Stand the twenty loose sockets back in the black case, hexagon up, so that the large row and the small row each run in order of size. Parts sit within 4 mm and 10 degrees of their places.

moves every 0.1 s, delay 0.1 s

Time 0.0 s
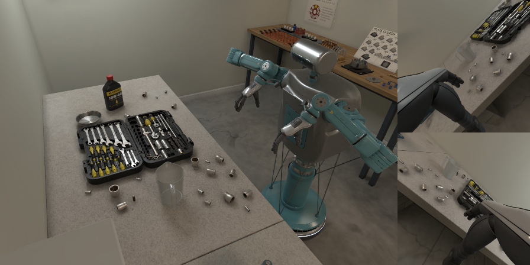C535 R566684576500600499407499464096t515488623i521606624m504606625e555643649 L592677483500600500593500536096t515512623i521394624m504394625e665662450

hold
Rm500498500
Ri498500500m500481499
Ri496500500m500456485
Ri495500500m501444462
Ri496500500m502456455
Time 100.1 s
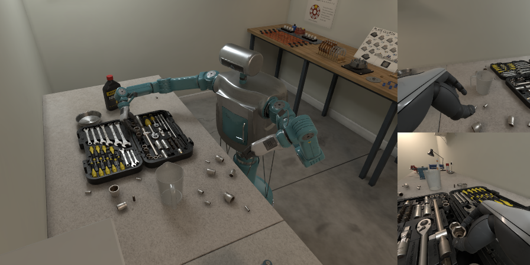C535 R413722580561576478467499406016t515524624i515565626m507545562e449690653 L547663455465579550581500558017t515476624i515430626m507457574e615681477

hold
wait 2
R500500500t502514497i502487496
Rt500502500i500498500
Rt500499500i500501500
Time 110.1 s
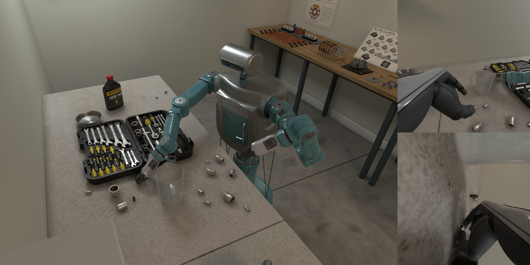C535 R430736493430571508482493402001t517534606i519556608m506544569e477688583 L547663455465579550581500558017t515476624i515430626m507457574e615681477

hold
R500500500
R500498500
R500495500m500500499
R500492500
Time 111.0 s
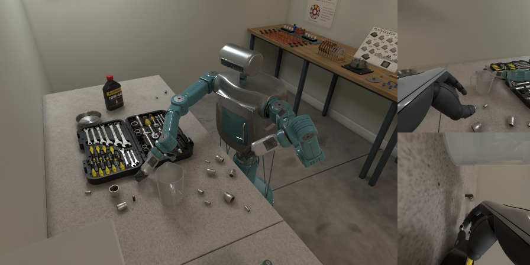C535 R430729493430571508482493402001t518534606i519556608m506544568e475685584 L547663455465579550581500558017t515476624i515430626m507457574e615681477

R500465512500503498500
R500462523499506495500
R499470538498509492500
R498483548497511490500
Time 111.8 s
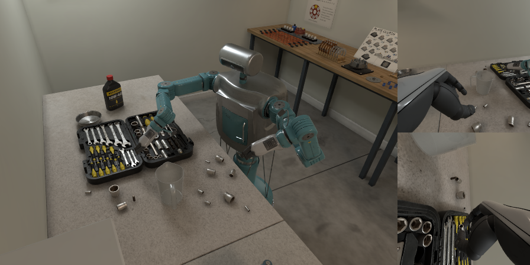C535 R429713525449585516458492410001t518534607i519556608m506544568e454676611 L547663455464579550581500558017t515476624i515430626m507457574e615681477

R498499555495513489500
R498499556495513490500
R498498556494512490500
R499498556494512490500e493500552
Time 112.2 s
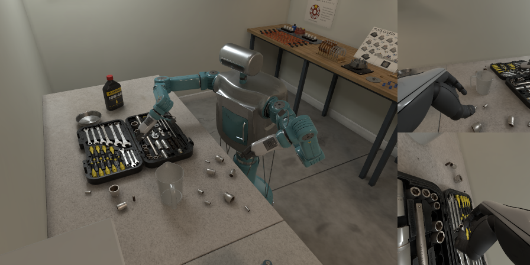C535 R429712548465592516441492419001t518534607i519556608m506544568e448678632 L547663455464579550581500558017t515476624i515430626m507457574e615681477

R499498556494513490500
R498498556493513491500
R498498556493512491500
R499499557492512491500
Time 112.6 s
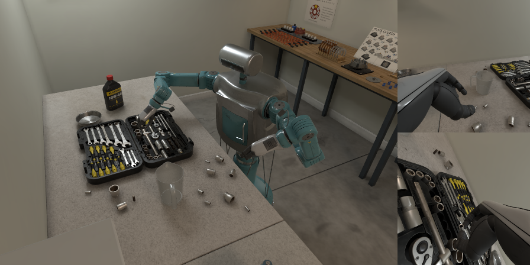C535 R428711571479597511427492432001t518534607i519556608m506544568e448678654 L547663455464579550581500558017t515476624i515430626m507457574e615681477

R499498556492512492500
R498498556492512492500
R496498556491512493500
R494499555491512493500
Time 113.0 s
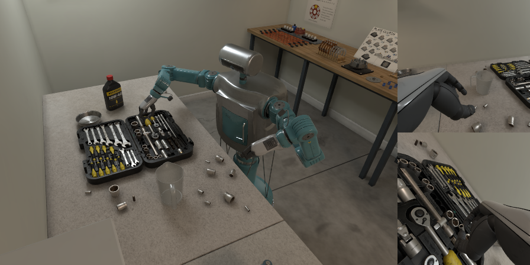C535 R428710595491600501416493446001t518534607i519556608m506544568e456678679 L547663455464579550581500558017t515476624i515430626m507457574e615681477

R490500555490513493500
R485500554490513494500
R481501553489513495500
R479501553489512495500
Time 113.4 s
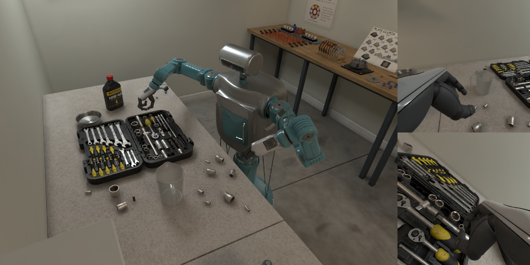C535 R422710617499599487407494463001t518534607i519556608m506544568e472674699 L547663455464579550581500558017t515476624i515430626m507457574e615681477

R478502553489512495500e536496527
R477502552489513496500
R478502551488513497500
R478503552489512498500
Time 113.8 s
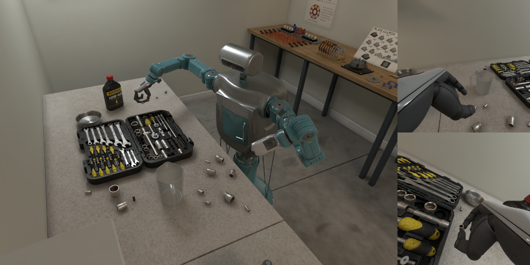C535 R413711638502596471402496481001t518534607i519556608m506544568e486673709 L547663455465579550581500558017t515476624i515430626m507457574e615681477

R478502552489512498500
R478502552488513499500
R479502552488513499500e514505506
R479503552488512500500e509508504
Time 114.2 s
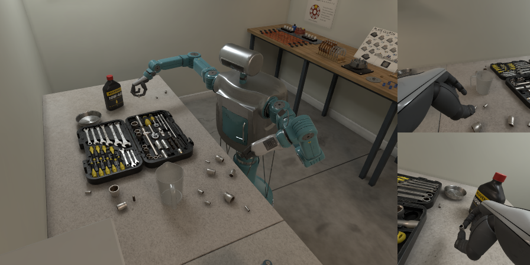C535 R403712659497589455400497500001t518534607i519556608m506544568e494673713 L547663455464579550581500558017t515476624i515430626m507457574e615681477

R479503551488512500500e507509503
R479503551488512501500e502510501
R479503551489512502500
R479504550489512502500
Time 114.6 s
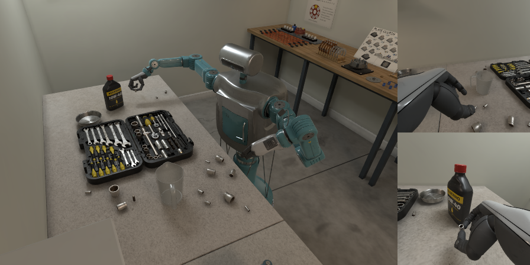C535 R394713680488580441402498517001t518534607i519556608m506544568e495677713 L547663455464579550581500558017t515476624i515430626m507457574e615681477

R481507547489512502500
R484512542491511502500
R487517531494508502500
R491518520496505502500
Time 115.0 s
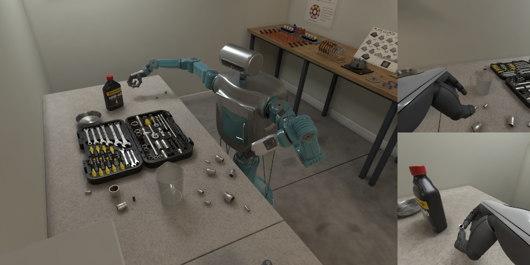C535 R386717697477571433405499531001t518534607i519556608m506544568e492682712 L547663455464579550581500558017t515476624i515430626m507457574e615681477

R496512510
R499505503
hold
hold
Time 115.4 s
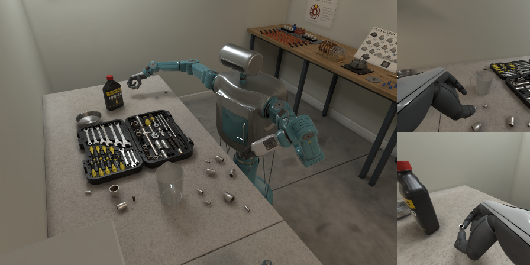C535 R385720699475569432406498533001t518534607i519556608m506544568e491684711 L547663455465579550581500558017t515476624i515430626m507457574e615681477

B500501500
B499507500
B498517500
B496530500
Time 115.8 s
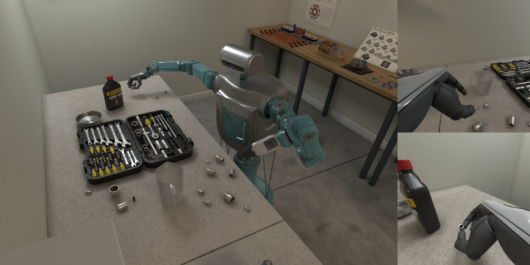C535 R387721697475569432406499533001t518534607i519556608m506544568e493683709 L549663453465579550581500558017t515476624i515430626m507457574e618681475

B495541500
B494550500
B493557500
B492561500
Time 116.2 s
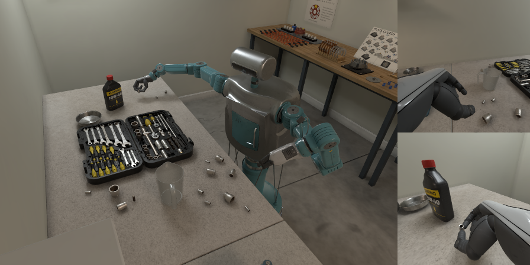C535 R403720683475569432406498533001t518534607i519556608m506544568e509683694 L565663438465579550581500558017t515476624i515430626m507457574e633681460

B492563500
B493561500
B493557500
B494552500
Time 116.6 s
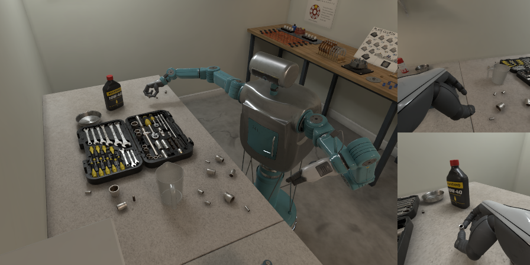C535 R423720664475569433406498533001t518534607i519556608m506544568e529683676 L586663419465579550581500558017t515476624i515430626m507457574e654681442

B495544500
B496533500
B497521500
B498510500
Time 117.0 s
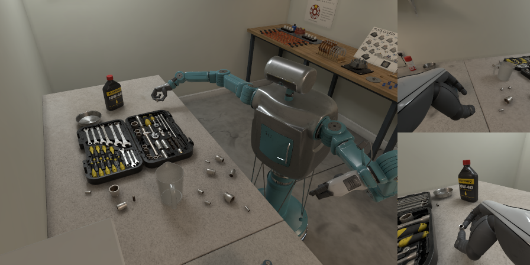C535 R435720653475569433406498533001t518534607i519556608m506544568e541683665 L597663409464579550581500558017t515476624i515430626m507457574e665681431

hold
hold
hold
hold
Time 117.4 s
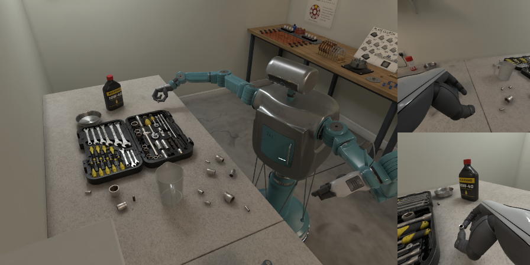C535 R435720653475569433406498533001t518534607i519556608m506544568e541683665 L597663409465579550581500558017t515476624i515430626m507457574e666681431

hold
hold
hold
Re500504501
Re501510499 Le500500500
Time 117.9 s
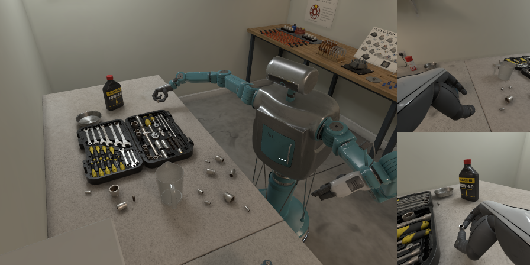C535 R436720653475569433406498533001t518534607i519556608m506544568e541684665 L598663409465579550581500558017t515476624i515430626m507457574e666681431

Re501514498
Re499514498
Re498516497
Re499517496
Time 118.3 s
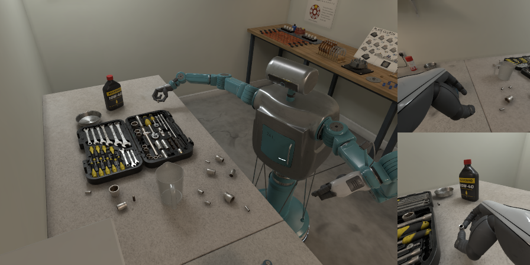C535 R436720653475569433406498533001t518534607i519556608m506544568e541690664 L598663409465579550581500558017t515476624i515430626m507457574e666681431

Re497515496
Re498515495
hold
hold
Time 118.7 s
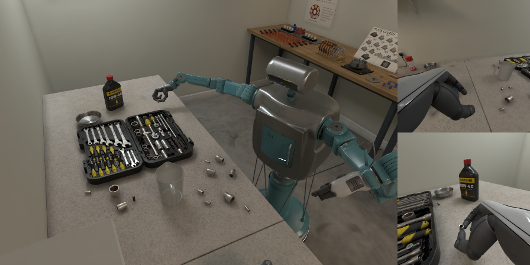C535 R435720653475569433406498534001t518534607i519556608m506544568e541696662 L598663409465579550581500558017t515476624i515430626m507457574e666681431

hold
R499493500
R499490501
R498503502
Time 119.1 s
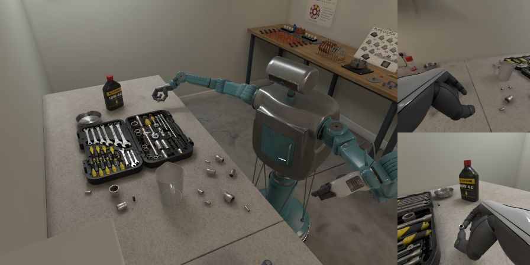C535 R435718653475569433406498534001t518534607i519556608m506544568e540695662 L598663409465579550581500558017t515476624i515430626m507457574e666681431

R498521502
R498528502
R498526502499500500500
R499521501
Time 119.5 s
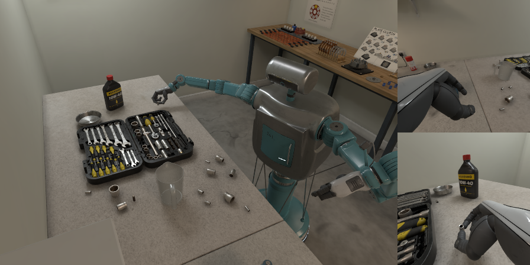C535 R434727654475569432406499533001t518534607i519556608m506544568e539697661 L598663409465579550581500558017t515476624i515430626m507457574e666681431

R499516500
R500512501
R500509501
R500508501
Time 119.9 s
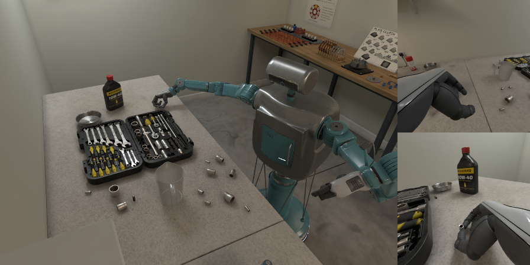C535 R434733654475569432406499533001t518534607i519556608m506544568e538699660 L598663409465579550581500558017t515476624i515430626m507457574e666681431

R499506500
R499504500
R500503500
hold
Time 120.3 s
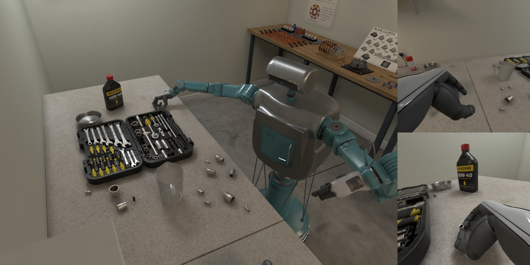C535 R434735654475569432406499533001t518534607i519556608m506544568e538700660 L598663409465579550581500558017t515476624i515430626m507457574e666681431

hold
hold
Rt499501499i500499499
Rt499500500i500499500
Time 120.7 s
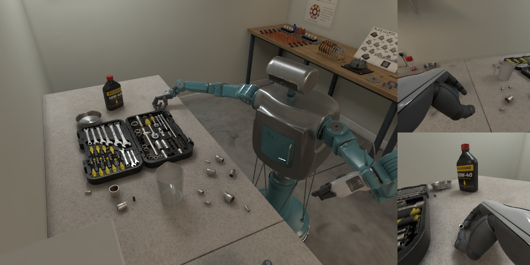C535 R434735654475569432406499533001t518534607i519556608m506544568e538700660 L598663409465579550581500558017t515476624i515430626m507457574e666681431

Rt500499500i500501500
Rt501498500i500502500
Rt501497500i500503500
Rt500496501i499503500
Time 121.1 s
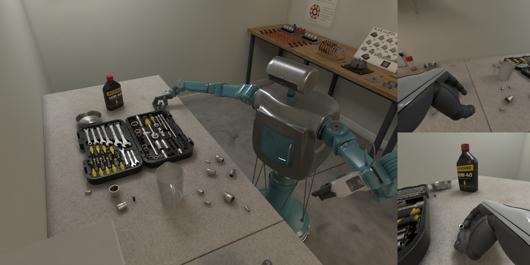C535 R434735654475569432406499533003t518532606i519558608m506544568e538700660 L598663409465579550581500558017t515476624i515430626m507457574e666681431

Rt499492500i499509499m500500502
Rt499495500m500500504
Rt500498499m500500502
Rm500500504
